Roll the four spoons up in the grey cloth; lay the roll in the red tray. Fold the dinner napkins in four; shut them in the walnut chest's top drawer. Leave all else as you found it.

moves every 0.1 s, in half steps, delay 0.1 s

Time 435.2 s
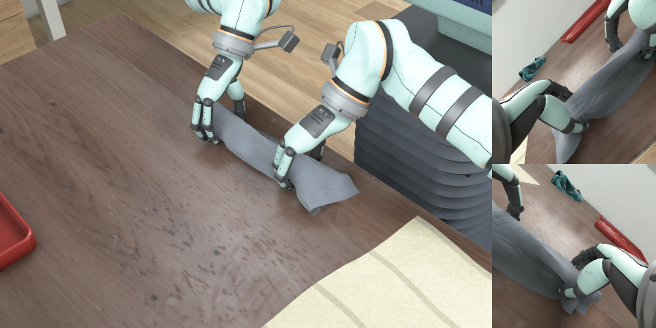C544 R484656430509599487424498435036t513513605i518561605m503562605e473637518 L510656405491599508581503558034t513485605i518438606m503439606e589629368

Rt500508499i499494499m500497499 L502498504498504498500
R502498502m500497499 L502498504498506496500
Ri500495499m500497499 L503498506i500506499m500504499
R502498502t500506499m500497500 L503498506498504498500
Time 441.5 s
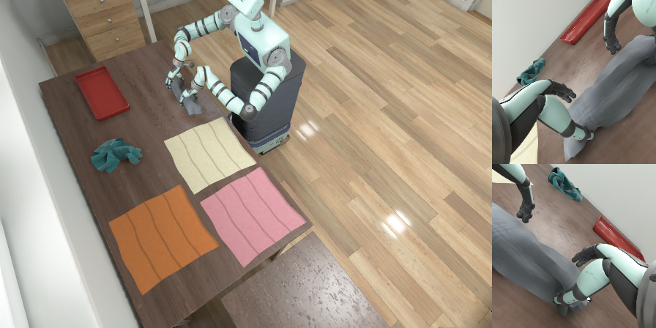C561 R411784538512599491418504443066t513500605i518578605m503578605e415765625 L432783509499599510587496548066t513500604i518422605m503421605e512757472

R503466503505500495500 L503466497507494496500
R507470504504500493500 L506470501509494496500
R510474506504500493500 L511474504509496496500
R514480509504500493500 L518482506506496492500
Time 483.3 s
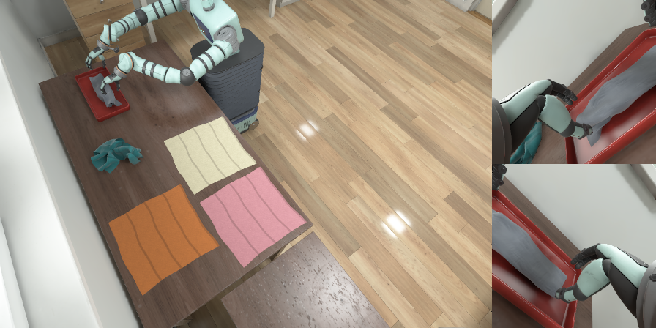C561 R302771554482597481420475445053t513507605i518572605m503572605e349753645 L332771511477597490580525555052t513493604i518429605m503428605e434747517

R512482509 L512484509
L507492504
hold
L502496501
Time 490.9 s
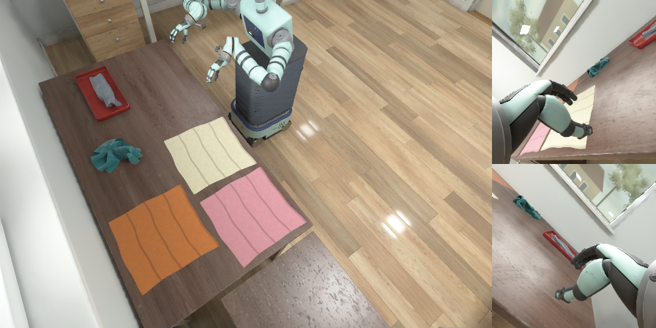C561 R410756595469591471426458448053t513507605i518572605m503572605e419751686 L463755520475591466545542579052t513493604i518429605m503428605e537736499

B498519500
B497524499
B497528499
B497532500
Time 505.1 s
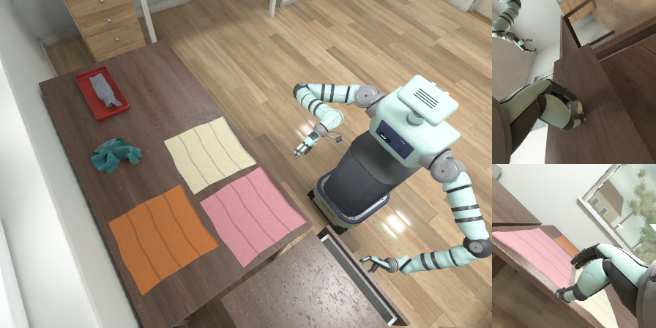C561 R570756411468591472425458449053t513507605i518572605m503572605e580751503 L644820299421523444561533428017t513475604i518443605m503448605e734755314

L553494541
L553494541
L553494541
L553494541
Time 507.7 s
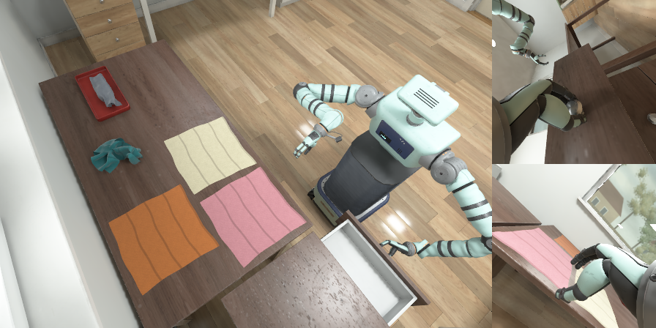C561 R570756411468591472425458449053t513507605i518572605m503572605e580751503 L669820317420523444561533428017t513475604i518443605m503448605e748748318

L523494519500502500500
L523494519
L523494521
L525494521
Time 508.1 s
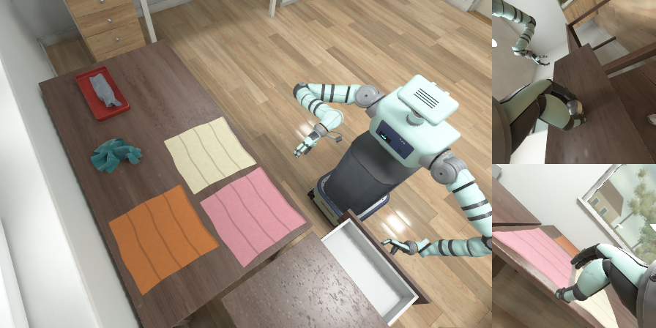C561 R570756411468591472425458449053t513507605i518572605m503572605e580751503 L671820318420522444560533428017t513475604i518443605m503448605e749748318

L523494521
L523494521
L523494521
L523494521
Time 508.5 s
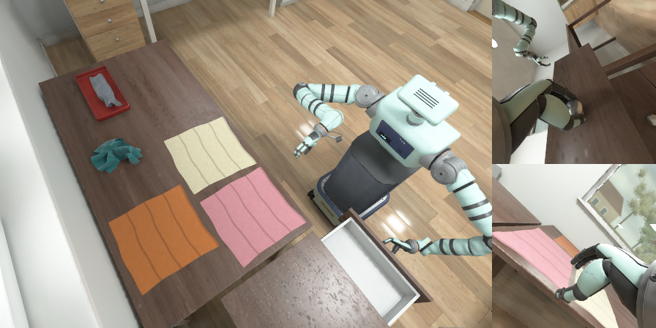C561 R570756411468591472425458449053t513507605i518572605m503572605e580751503 L673820319420522444560533428017t513475604i518443605m503448605e750748318

L523494521
L523494521
L523494521
L523494519
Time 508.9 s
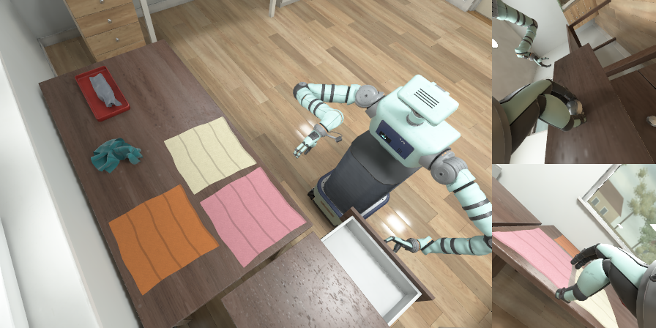C561 R570756411468591472425458449053t513507605i518572605m503572605e580751503 L676820321420522444560533428017t513475604i518443605m503448605e751748318

L523494519
L523494521
L523494521
L523494521
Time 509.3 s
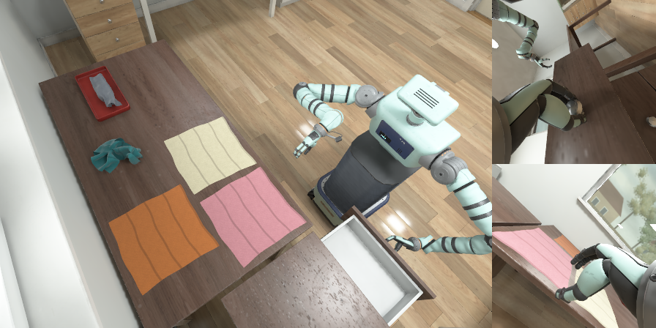C561 R570756411468591472425458449053t513507605i518572605m503572605e580751503 L678820322420522444560533428017t513475604i518443605m503448605e751747319

L523494521
L523494521
L523494519
L523494519
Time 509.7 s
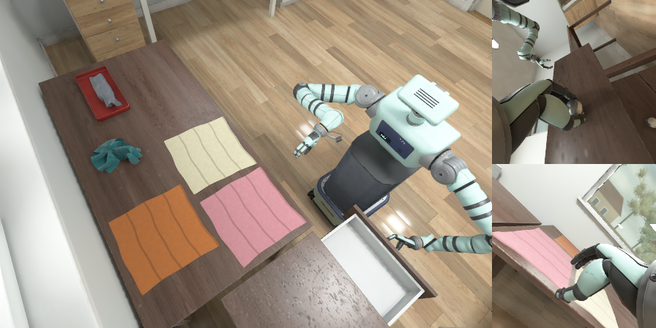C561 R570756411468591472425458449053t513507605i518572605m503572605e580751503 L680820324420522444560533428017t513475604i518443605m503448605e752747319

L523494521
L525494521
L523494521
L523494521
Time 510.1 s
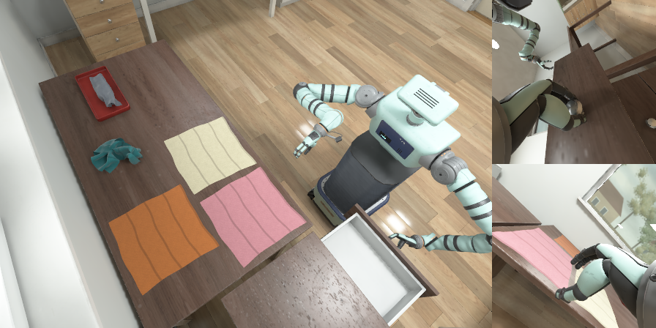C561 R570756411468591472425458449053t513507605i518572605m503572605e580751503 L682820325420522444560533428017t513475604i518443605m503448605e753747319

L523494521
L523494521
L523494521
L523494521
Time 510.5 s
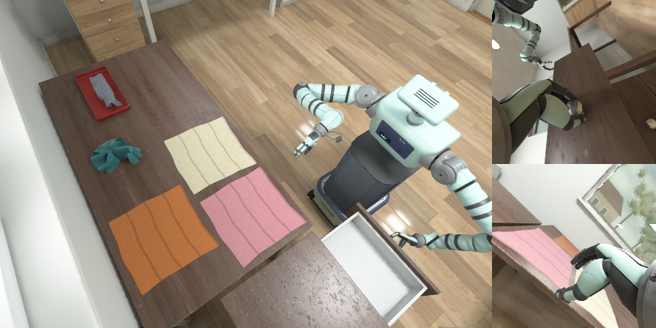C561 R570756411468591472425458449053t513507605i518572605m503572605e580751503 L684820326420522444560533428017t513475604i518443605m503448605e754747320

L523494521
L523494521
L523494521
L523494521
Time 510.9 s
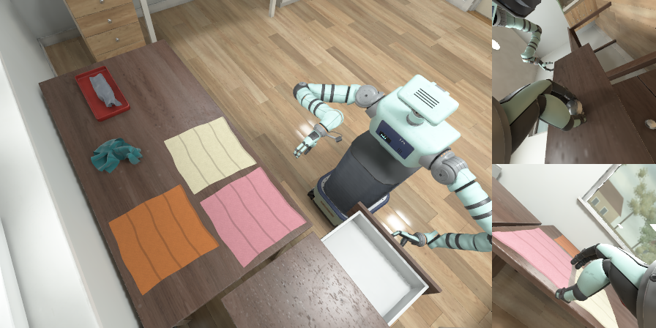C561 R570756411468591472425458449053t513507605i518572605m503572605e580751503 L686820328420522444560533428017t513475604i518443605m503448605e754747320

L523494521
L523494521
L523494521
L523494521
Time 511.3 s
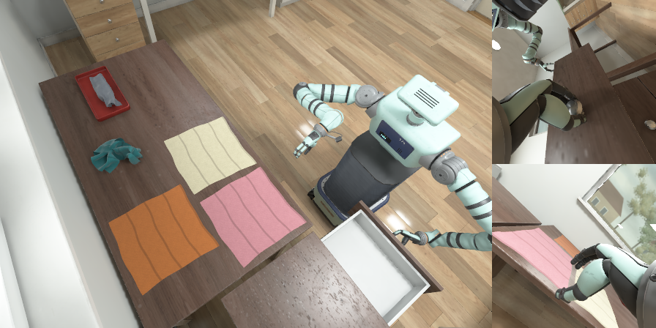C561 R570756411468591472425458449053t513507605i518572605m503572605e580751503 L688820329420522444560533428017t513475604i518443605m503448605e755747320

L523494521
L523494521
L523494519
L521494520
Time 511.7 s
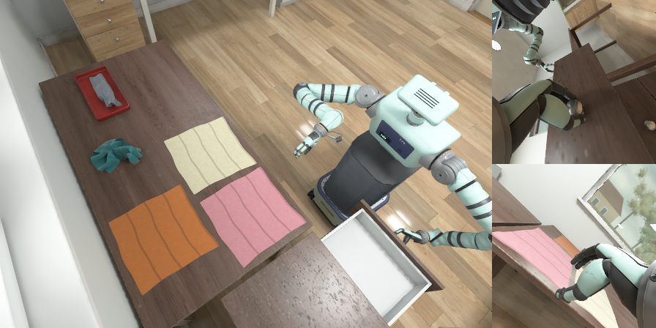C561 R570756411468591472425458449053t513507605i518572605m503572605e580751503 L690820331420522444560533428017t513475604i518443605m503448605e756747321

L519494518
hold
hold
L513494513
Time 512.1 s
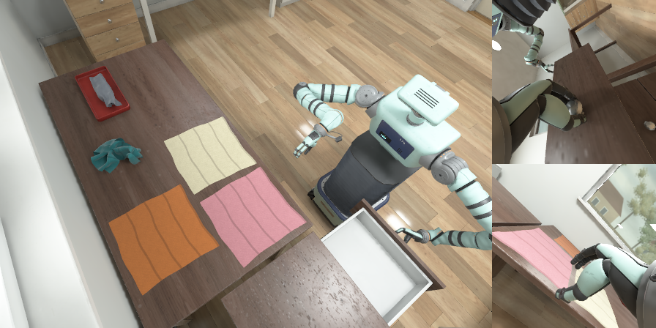C561 R570756411468591472425458449053t513507605i518572605m503572605e580751503 L691820331420522444560533428017t513475604i518443605m503448605e756747321

hold
L501496504500500500500
hold
hold
hold
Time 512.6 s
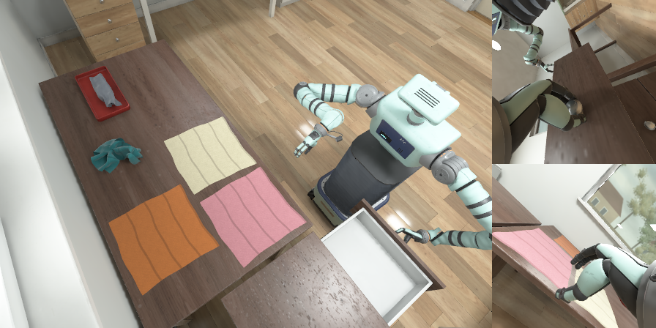C561 R571755412468590472425458449053t513507605i518572605m503572605e580751503 L691820331420522444560533428016t513475604i518444605m503447604e756747321

L500496502
hold
hold
hold
hold
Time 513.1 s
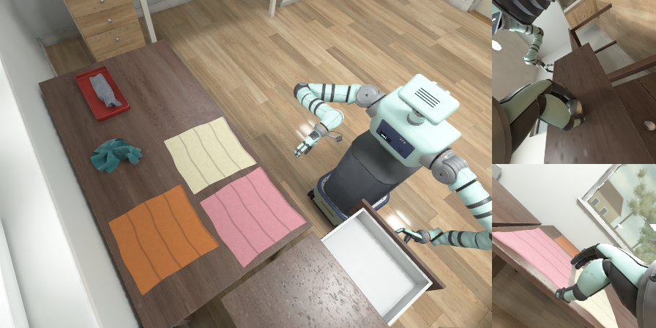C561 R570755411468591472425458449053t513507605i518572605m503572605e580751503 L691820331420522444560533427016t513474604i518444604m503447604e756747321

Lt501484495i499509498m501505499
Lt499500500i500500501m500500501
Lt500501500i500499500m500499500
Lt500501500i500499500m500498500
Lt500501499i500499499m500497499
Lt500502500i500498500m500497500
Lt500510500i500491500m500491500
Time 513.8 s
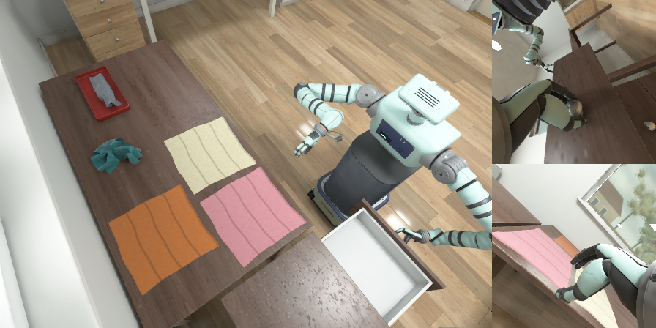C561 R570755411468591472425458449053t513507605i518572605m503572605e580751503 L691820331420522444560533428021t513477604i518441605m503445604e756747321

Lt500515500i500485500m500487501
Lt500512500i500489500m500488501
Lt499506500i500495500
Li500502500m501494500
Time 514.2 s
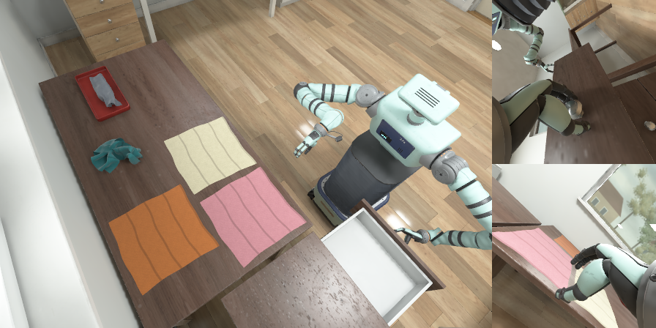C561 R570755411468591472425458449053t513507605i518572605m503572605e580751503 L691820331420522444560533428045t513489604i518429605m503435605e756747321

hold
Lm501496500
Lm500497501
hold
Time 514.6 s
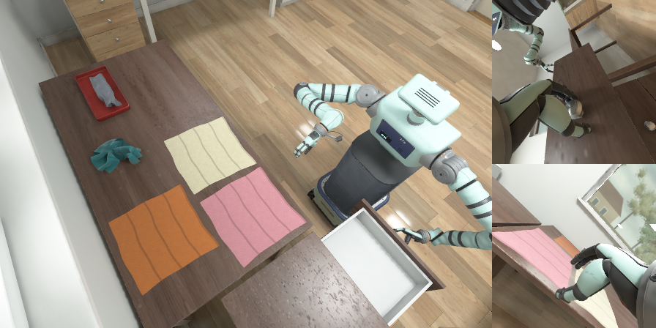C561 R570755411468591472425458449053t513507605i518572605m503572605e580751503 L691820331420522444560533427048t512491604i518431605m504430605e756747321

hold
L513496511
L528492522
L535488527m500501500
L537486526501500498500m500502500
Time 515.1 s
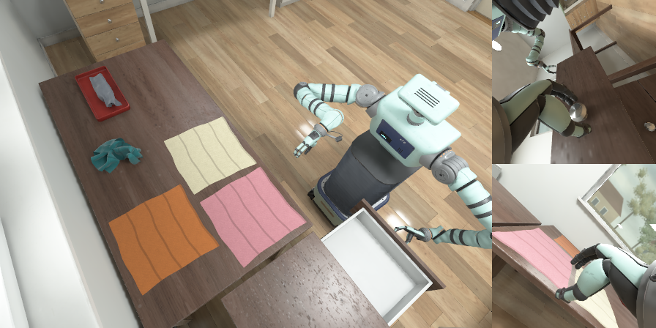C561 R570755411468591472425458449053t513507605i518572605m503572605e580751503 L695819334420523444560533428049t512491604i518431605m504428606e757746321

L537480520
L533468511502500500500
L526450498504500501500
L522434487506500501500
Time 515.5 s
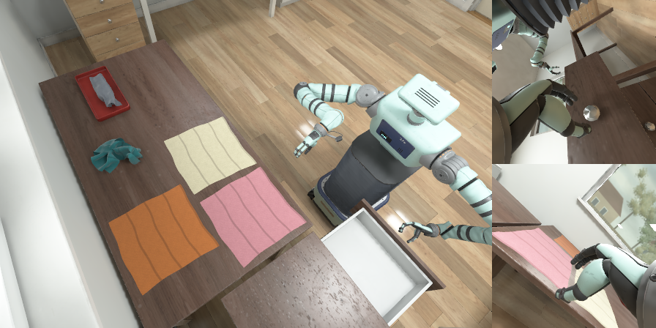C561 R570755411468591472425458449053t513507605i518572605m503572605e580751503 L702814337421525444561534428048t512491604i518431605m504430606e759741322

L517424478506500501500
L515420474506498501500
L515418474507498503500
L510418473507498503500
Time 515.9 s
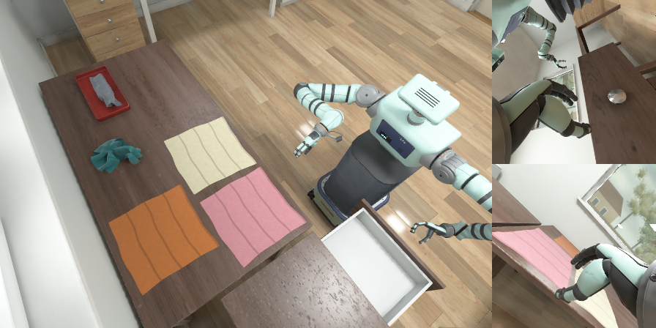C561 R570755411468591472425458449053t513507605i518572605m503572605e580751503 L706798332421528445562537431048t512491604i518431605m504430606e757724323

L498426474507498504500
L483434471510496506500
L462446470514494509500
L444456470519494512500
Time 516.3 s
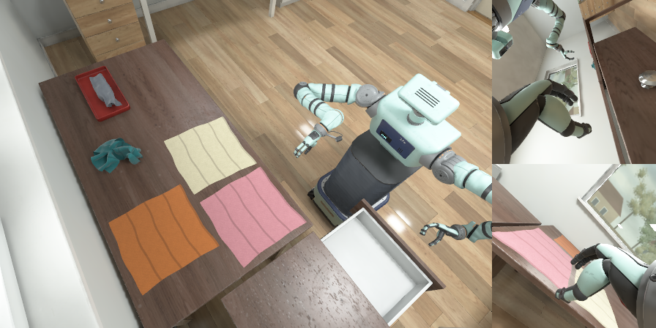C561 R570755412468591472425458449053t513507605i518572605m503572605e580751503 L704783326422530445562544435048t512491604i518431605m504430606e752707326

L436462470519492512500
L432464471519492512500
L430464471521492512500
L430464471521492512500
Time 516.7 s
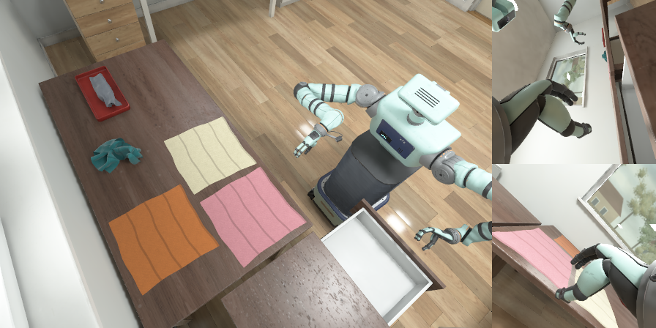C561 R570755411468591472425458449053t513507605i518572605m503572605e580751503 L689776319422532446561559447048t512491604i518431605m504430606e750702328

L434466472519492512500
L441468475517492510500
L457476481514494507500
L473484490509496504500
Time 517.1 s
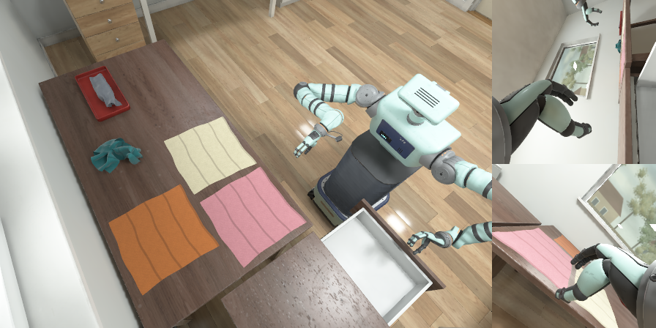C561 R570755411468591472425458449053t513507605i518572605m503572605e580751503 L675769313423534446559570459048t512491604i518431605m504430606e751702329

L487490497
L496494501
hold
hold
hold
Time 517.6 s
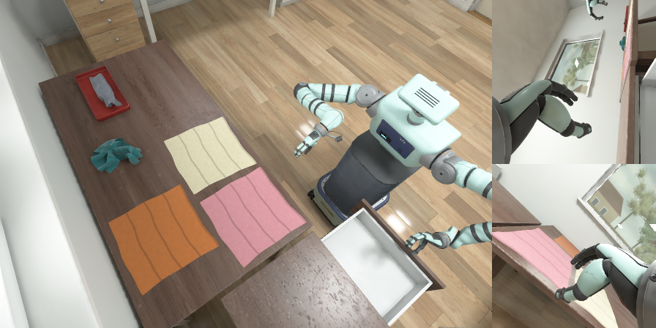C561 R570755412468591472425458449053t513507605i518572605m503572605e580751503 L672768311423534446558572462048t512491604i518431605m504430606e751702329

hold
L502498501
hold
L503498503
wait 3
R501500498499500502500t500506500i500495500m500495500 L490498500504498501500t500499500i500501500
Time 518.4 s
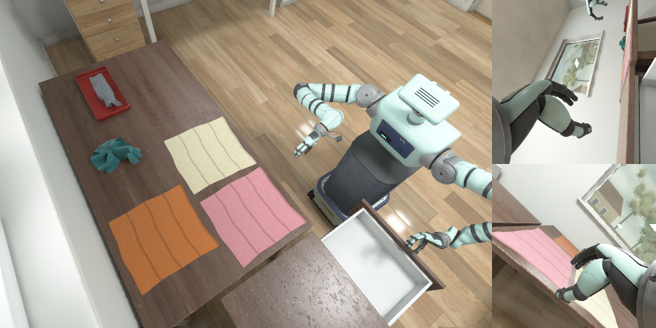C561 R570755412468591472425458449053t513507605i518572605m503572605e580751503 L672768312423534446558572462048t512491604i518431605m504430606e751702328

R502504491499500504500 L480498501506498501500t501490499i500506500m500504499
R503510485497500507500i500495500m500495500 L465498500511496502500t500498500i500502500m500503499
R501516479496502509500t500503500i500498500m500499500 L448500498516492500500t500493500i500505500m500503500
R502522473496502511500t500507499i500495499m500498499 L434502497523490501500t500501500i499500500m500502500
